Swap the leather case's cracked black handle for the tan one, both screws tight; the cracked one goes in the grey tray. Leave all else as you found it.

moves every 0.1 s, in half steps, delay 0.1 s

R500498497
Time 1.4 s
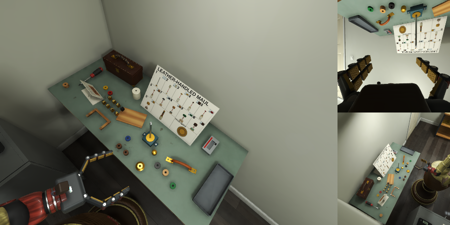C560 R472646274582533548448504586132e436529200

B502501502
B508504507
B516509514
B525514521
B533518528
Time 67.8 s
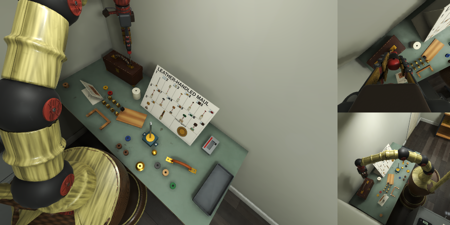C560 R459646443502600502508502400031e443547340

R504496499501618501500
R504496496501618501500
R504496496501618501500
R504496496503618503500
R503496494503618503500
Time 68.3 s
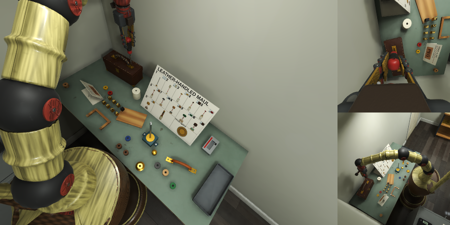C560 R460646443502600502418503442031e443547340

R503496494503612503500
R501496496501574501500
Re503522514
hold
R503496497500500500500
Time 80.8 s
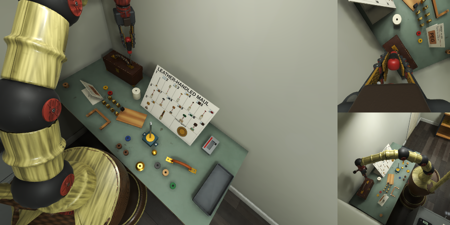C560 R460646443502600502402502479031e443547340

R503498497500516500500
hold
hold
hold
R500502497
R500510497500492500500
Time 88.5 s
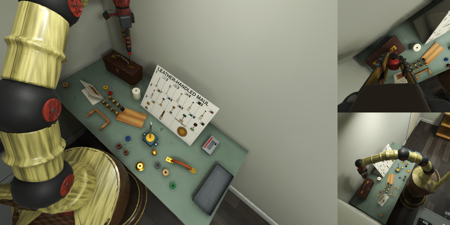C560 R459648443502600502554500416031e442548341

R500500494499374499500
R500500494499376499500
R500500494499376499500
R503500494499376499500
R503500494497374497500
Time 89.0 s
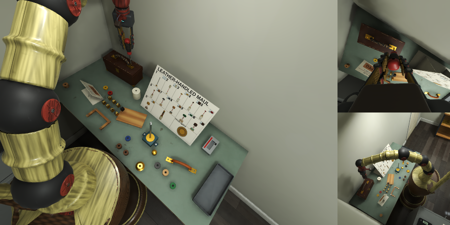C560 R459648442502600502600498509031e443547340

R503500494497374497500
R503500494497374497500
R503500494499376499500
R504500496499384499500
R501500496499424499500
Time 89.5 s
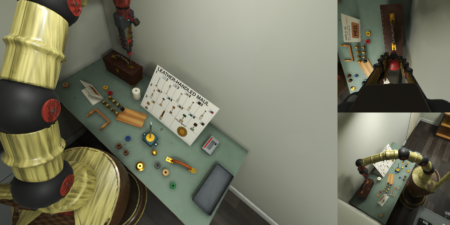C560 R460648442502600502539497592031e443547340

R501500496499468499500
hold
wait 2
R501496496
R501490496
R501482496
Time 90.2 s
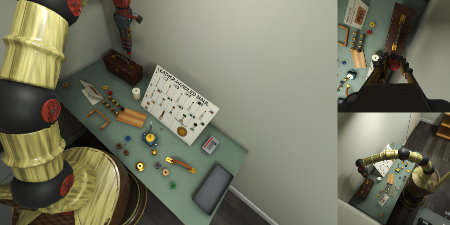C560 R459648442502600502525497597031e443547340

R501476496
R501474496
R503462497
R499444499
R489428497
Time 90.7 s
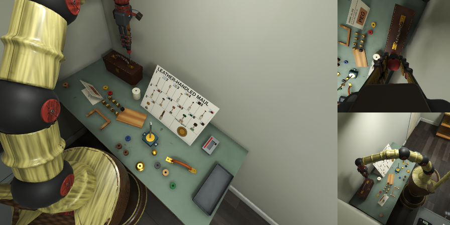C560 R460642442502600502526498597031e442545338

R472428495
R449446492
R429470492499504501500
R411506491496512504500
R398528492494524509500
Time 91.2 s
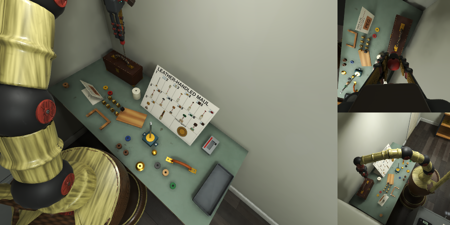C560 R450630441502600502527498596031e438541336

R395546490492540511500
R401548490487554513500
R408548488482566516500
R412546489479574516500
R419546491473578513500
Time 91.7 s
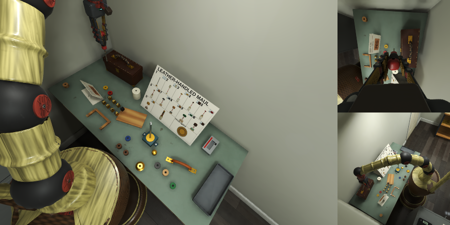C560 R422642439491599492565512575031e429547342

R424546492470578510500
R429546492466576506500
R431548491465574502500
R432550489460572498500
R433554491460572495500
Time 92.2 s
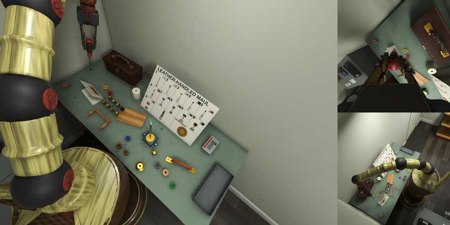C560 R405653438478595478594527521031e426558351

R436562494457570492500
R438570492456566488500
R446578492457558486500
R456580491463550486500
R472572492473536490500
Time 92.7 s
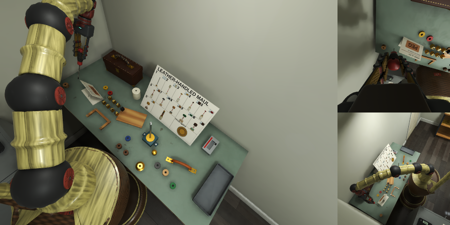C560 R387673436468585459588510453031e420584365

R482556493482524493500
R493534496491514497500
R499518496
hold
hold
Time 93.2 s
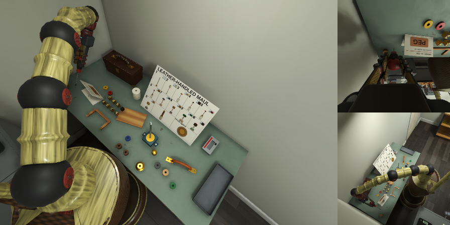C560 R383684436465582454579500439031e419592367

hold
hold
R501500496500500500508
R503502497
R504508499501500499500
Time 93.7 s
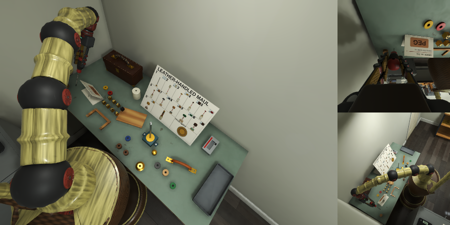C560 R383685436465582454579500439031e419593367

R506512503503500497500
R511520508507500496500
R516524515508500494500
R521530521513500493500
R524536524515500490500
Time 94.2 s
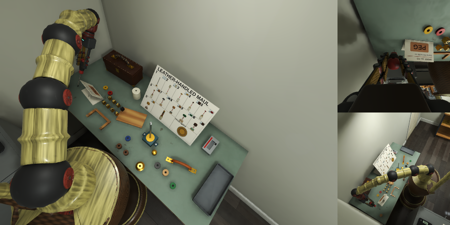C560 R386690439468585458579500439032e419596368

R524538524520500489500
R524538524520500489500
R520538522521500490500
R520542520521500490500
R517544517521500490500
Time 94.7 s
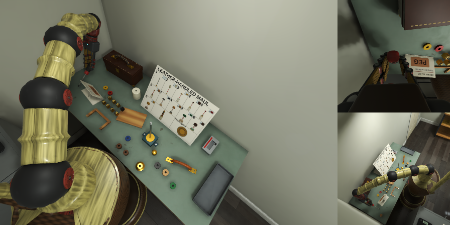C560 R391701446475592471579503439031e419596368

R516544513520500491500
R513544510518500493500
R510538507518500493500
R507530504516500496500
R506522500513500496500
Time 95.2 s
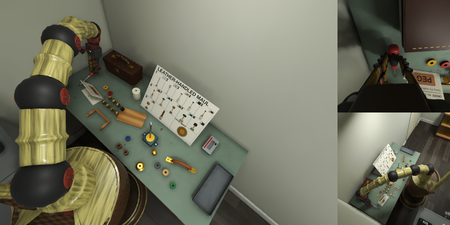C560 R394713449481597486580507440031e418594366

R506514500508502497500
R504508499
R501500499503500500500
hold
hold
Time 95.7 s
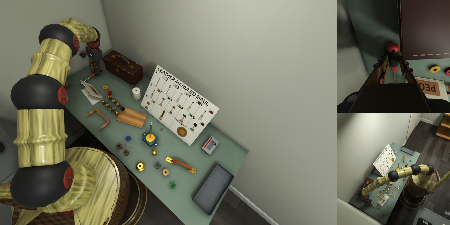C560 R395717450483598491580509440031e418593365

hold
R501496496500500500515
hold
hold
hold
hold
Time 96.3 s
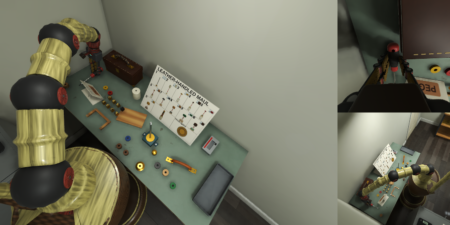C560 R395716450483598491580509440035e418593365

R501496499
R501494499
R501490499
R501480496
R501462496
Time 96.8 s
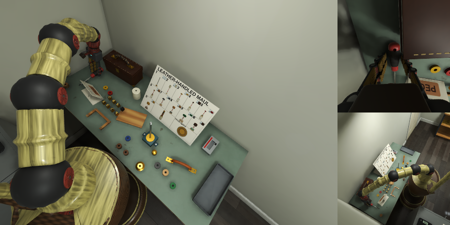C560 R395716450483598491580509440046e418593365

R503440497
R506420500
R511404503503496500500
R523398505504484499500
R535398512506472497500
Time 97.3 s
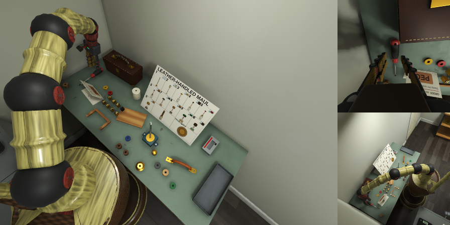C560 R396701450483598492580509441046e419583362

R548408519508456497500
R560418525513440496500
R570430529514428491500
R572438532515422490500
R574454530513422490500
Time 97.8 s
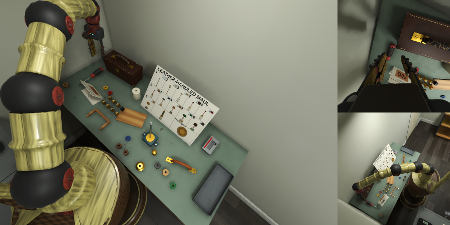C560 R408680456489599495597510480046e423574360

R574468530510426490500
R567490526507438490500
R553508521506450491500
R534522514504468496500
R520528505503484497500
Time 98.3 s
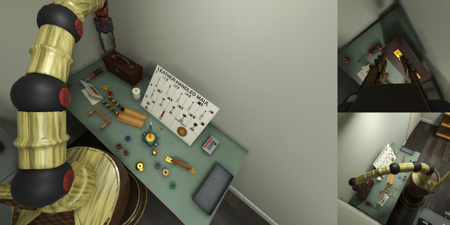C560 R426675465499600499591501541046e429578362

R508522500503494497500
R503514497501498499500
hold
R501498496
hold
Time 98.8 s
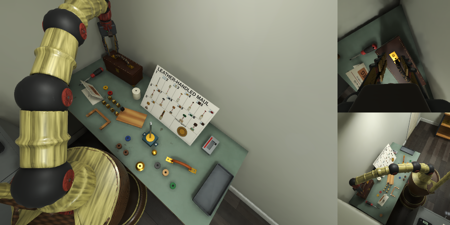C560 R427680465500600500589500545046e429580363

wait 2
R501498496500500500472
R501502496
R500506497
R500508497
R500512497
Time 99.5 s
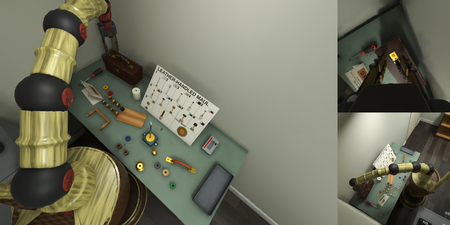C560 R427681465500600500589500545046e429581364

R501514496
R501516496
R501514496
R501512496
R501508496
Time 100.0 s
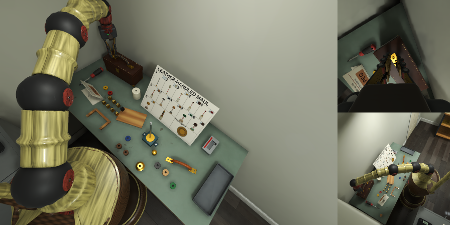C560 R427685465500600500589500545018e429583364

R501504496
hold
R501498496
hold
hold
R501496499500500500482
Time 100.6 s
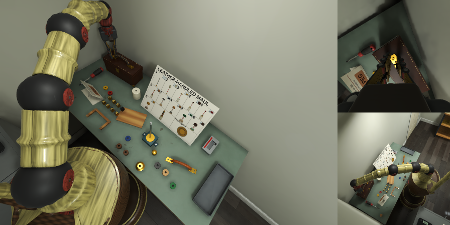C560 R427687465500600500589500545018e429584364

hold
hold
R501496496
hold
hold
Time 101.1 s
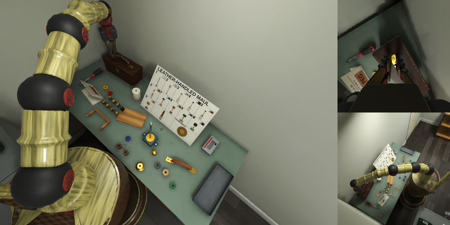C560 R427687465500600500589500545008e429584364

hold
hold
hold
hold
R501494496
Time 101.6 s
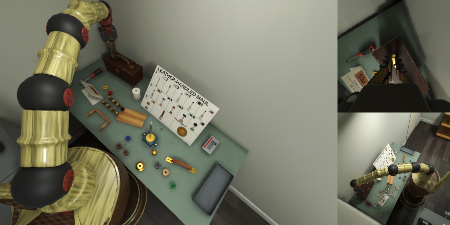C560 R427687465500600500589500545007e429584364

R501492496
R501488496
R501486496
R501486496
hold
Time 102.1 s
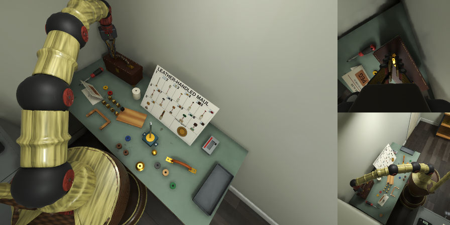C560 R427685465500600500589500545007e429583364

hold
hold
R501490499
R501480496
R503464494
R506448491
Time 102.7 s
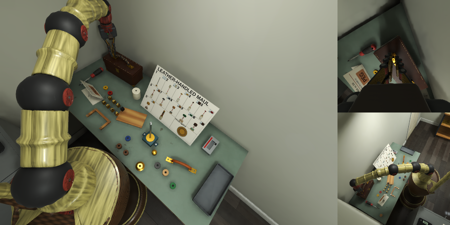C560 R427682465500600500589500545007e429581363

R514432483500498500500
R524422467500496500500
R538424447500494500500
R549428433500492500500
R563446419500490500500
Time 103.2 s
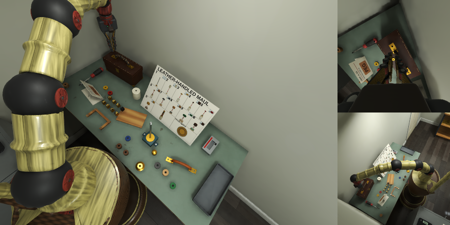C560 R434665456500600501587499549007e432563354

R568462410497490500500
R573480403497490500500
R573488403497490500500
R574496402499490499500
R574498402499490499500
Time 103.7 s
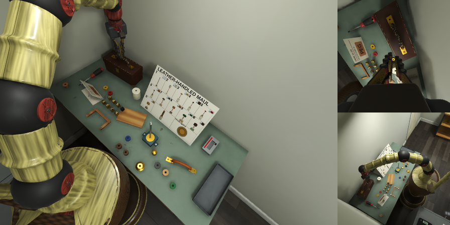C560 R452660433500600501583500556007e440545337

R574504402499490499500
R574506402499492499500
R574510402497494500500
R573512403
R571514402499498499500
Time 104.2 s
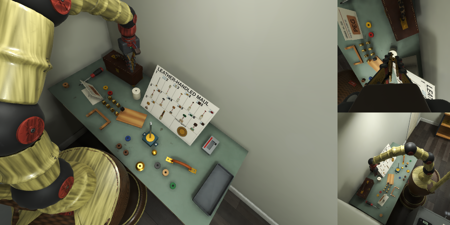C560 R468663411500600500579500561007e446537325

R571516402
R571516402
R570520400
R568522402
R568522402
